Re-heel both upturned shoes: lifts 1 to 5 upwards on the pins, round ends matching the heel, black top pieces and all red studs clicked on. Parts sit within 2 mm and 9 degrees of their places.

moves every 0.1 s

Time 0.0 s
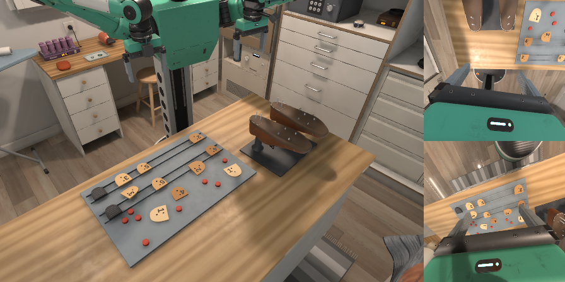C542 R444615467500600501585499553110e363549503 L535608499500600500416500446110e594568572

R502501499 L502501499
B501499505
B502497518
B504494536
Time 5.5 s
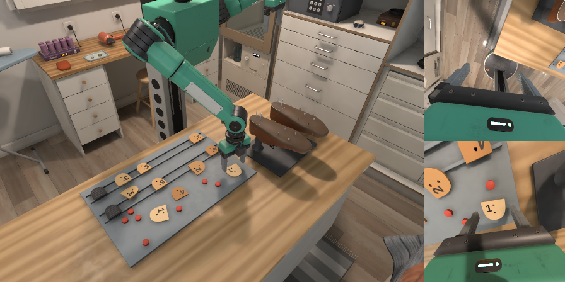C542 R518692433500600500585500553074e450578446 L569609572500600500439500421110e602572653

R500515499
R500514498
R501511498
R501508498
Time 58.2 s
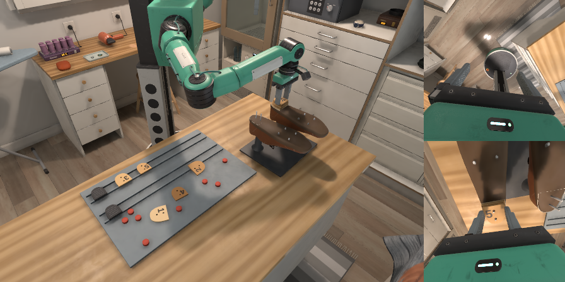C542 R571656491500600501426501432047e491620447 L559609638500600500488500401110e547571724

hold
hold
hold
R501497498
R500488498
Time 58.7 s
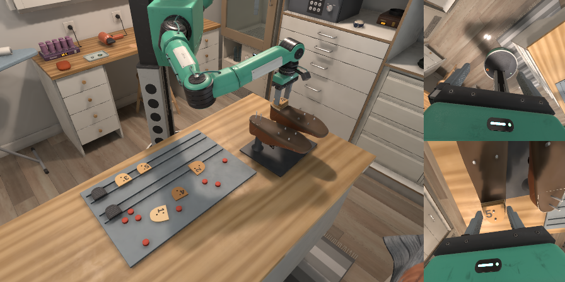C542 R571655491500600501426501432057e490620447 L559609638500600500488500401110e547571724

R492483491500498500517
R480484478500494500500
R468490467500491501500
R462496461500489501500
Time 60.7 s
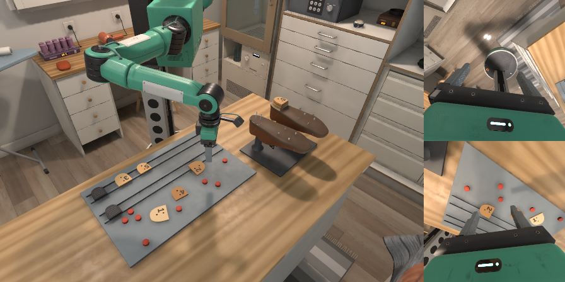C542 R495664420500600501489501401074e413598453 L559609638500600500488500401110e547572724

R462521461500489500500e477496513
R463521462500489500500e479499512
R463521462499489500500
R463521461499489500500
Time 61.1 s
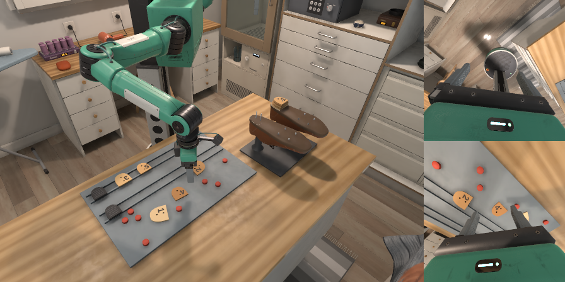C542 R479672405500600501505501400074e408598456 L559609638500600500488500401110e547572724

R462522461500489500500
R464523462500489500500
R466525464499489500500e492505504
R468528467499490500500e493509503
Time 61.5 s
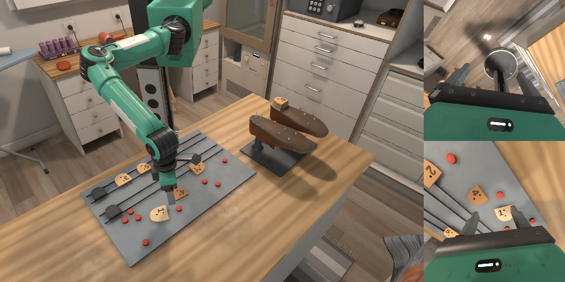C542 R463681390500600500521500402074e408601456 L559609638500600500488500401110e547572724

R476528476500492500500
R488525486500495501500
R497519494
hold
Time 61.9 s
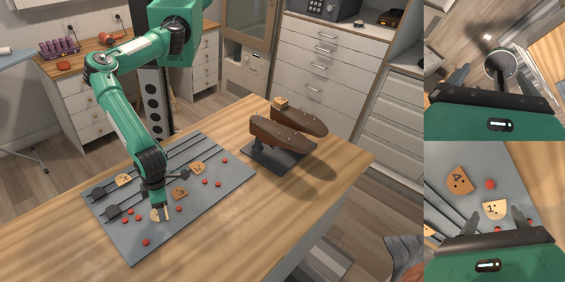C542 R456690384500600500528500404074e411604454 L559609638500600500488500401110e547572724

R500504498
R500502498500499500500
hold
R501503499500500500500
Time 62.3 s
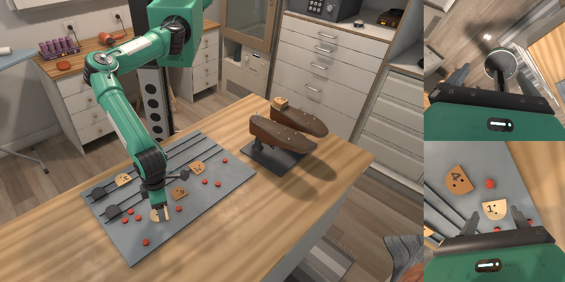C542 R456691384500600500529500404074e411604454 L559609638500600500488500401110e547572724

hold
hold
R501508498
R502515497500500501500
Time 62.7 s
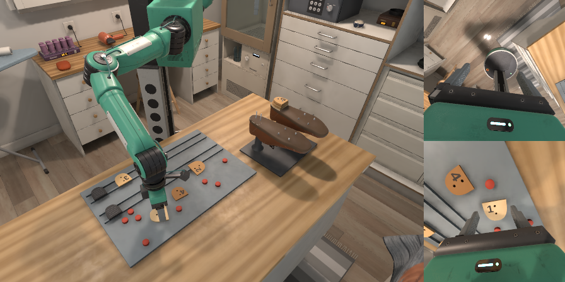C542 R456691384500600500529500404074e411604454 L559609638500600500488500401110e547572724

R503517497
R502515498
hold
R500505499
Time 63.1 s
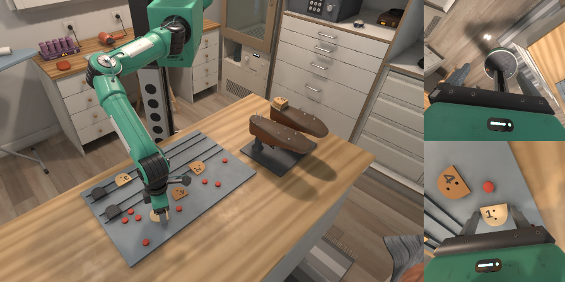C542 R456696384499600500529500404074e413605453 L559609638500600500488500401110e547572724

hold
R501503498500500500475
R501503498
hold
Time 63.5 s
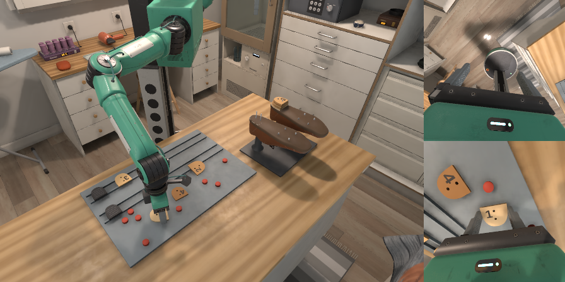C542 R456696384499600499529500404059e413605452 L559609638500600500488500401110e547572724

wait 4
R500504498
hold
R500505498
hold
hold
R501496499
R503486501500501500500e481494510
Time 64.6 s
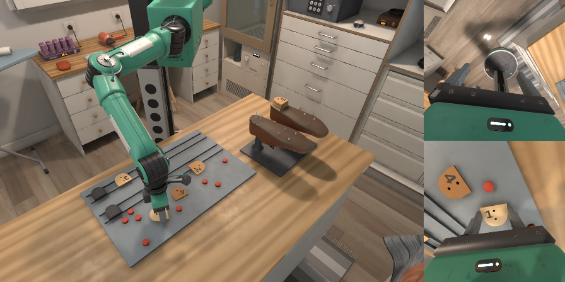C542 R456695384499600499529500404059e413605453 L559609638500600500488500401110e547572724

R512477511500505500500
R523473523501509500500
R531473531501512500500
R535477534501513500500e484486511
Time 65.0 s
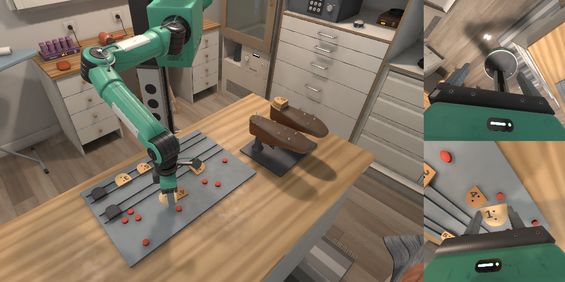C542 R466683394499600500515500401059e409601455 L559609639500600500488500401110e547572724

R536481536501514500500e485490510
R537482537501514500500e488492508
R537482537500514500500e493493505
R538483538500514500500
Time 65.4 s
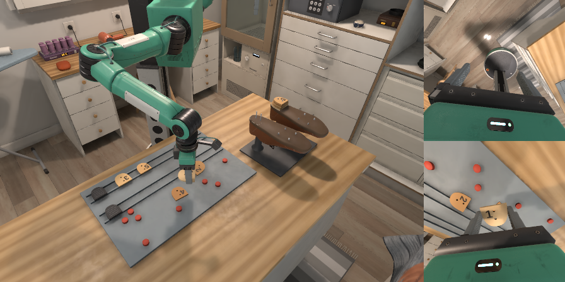C542 R481675410499600499495499400059e408598456 L559609638500600500488500401110e547572724

R537482537501514500500
R537482537501514500500
R537483537501515500500e504500498
R538483537501515500500e507502496
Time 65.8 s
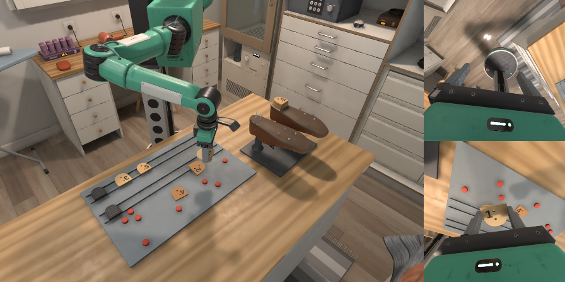C542 R497666426499600500475500403059e412598454 L559609638500600500488500401110e547572724

R537482537501514500500e509503495
R538482537500514500500e514504493
R537483537500514500500e517506492
R538482537501514500500e521507491
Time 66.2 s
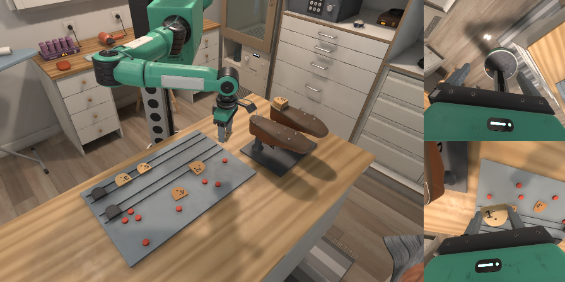C542 R512658442499600500456499410059e421600449 L559609638500600500488500401110e547572724

R537482537501514500500e526509490
R537483537501514500500
R538482537500514499500
R537483537500514500500
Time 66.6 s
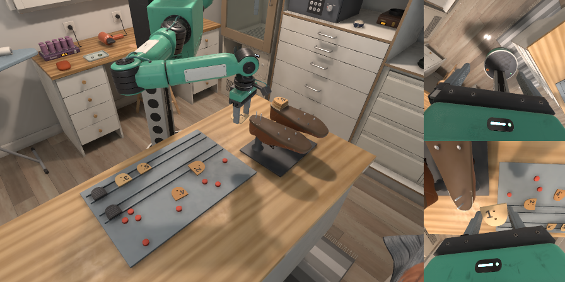C542 R528650457500600500439500421059e436605444 L559609638500600500488500401110e547572724

R536483536500513500500
R533485532501512500500
R526490524501509500500
R518495516501505500500
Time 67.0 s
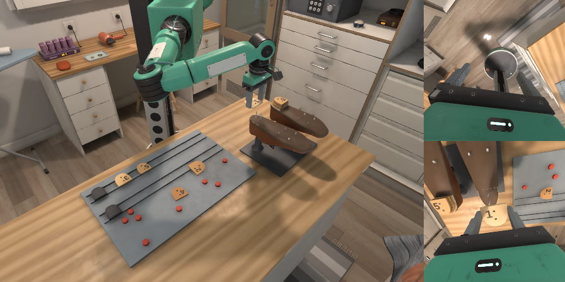C542 R540644470500600501427500431059e453610442 L559609638500600500488500401110e547572724

R509501508500502500500
R503504502
hold
hold
hold
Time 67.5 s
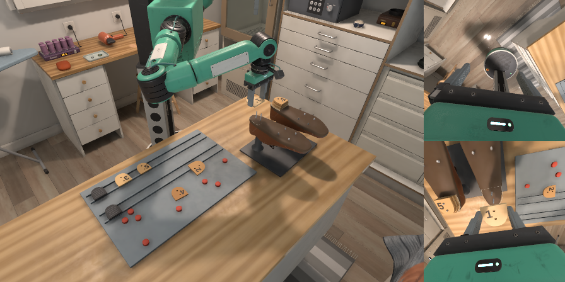C542 R541644471500600500427500432059e456610442 L559609638500600500488500401110e547571724

hold
hold
R502502499
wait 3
R505506495
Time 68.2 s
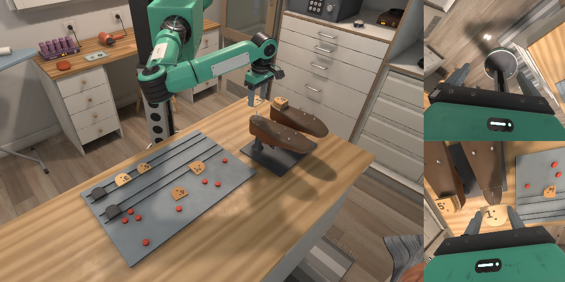C542 R541644471500600500427500432059e457611442 L559609638500600500488500401110e547572724

R509511491
R511515489
R511516489
R508515492
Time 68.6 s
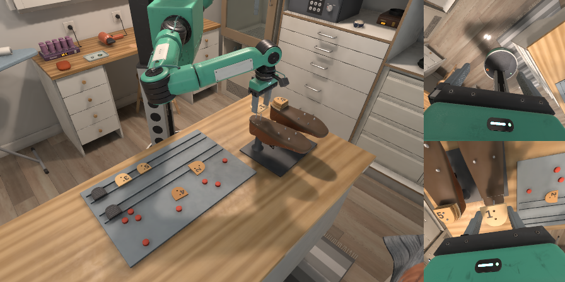C542 R545650467499600501427500432059e458612442 L559609638500600500488500401110e547572724

R504513496
R502511498
R501509498
R501510498
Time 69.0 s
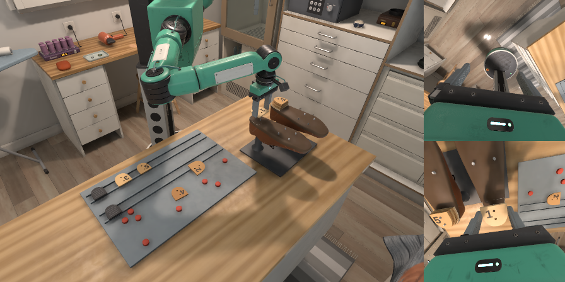C542 R546653467500600500427500432059e458612442 L559609638500600500488500401110e547572724

R501511499
R502514499
R502516499
R502516499
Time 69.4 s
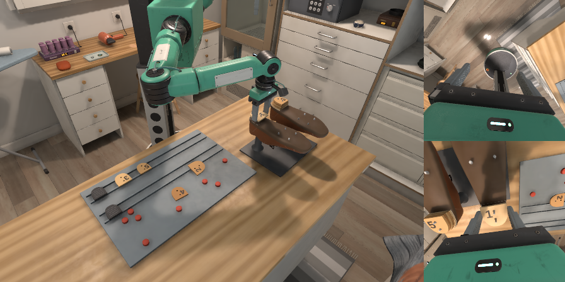C542 R546659467500600500427500432059e458612442 L559609638500600500488500401110e547572724

R501514498
R501510498
hold
hold
hold
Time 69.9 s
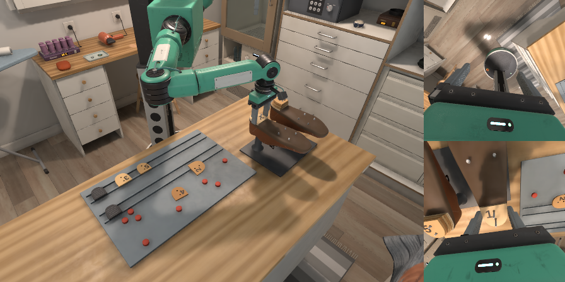C542 R546661467500600500427500432059e458613442 L559609638500600500488500401110e547571724

R501502498500500501510
hold
hold
hold
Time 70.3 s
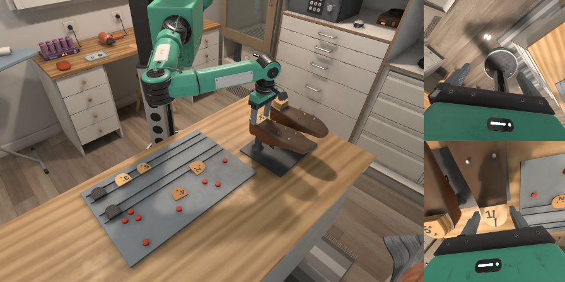C542 R546661467499600500427499432069e458613442 L559609638500600500488500401110e547572724

R501497499
R501489499
R499478498501500500500
R494467495501500501500
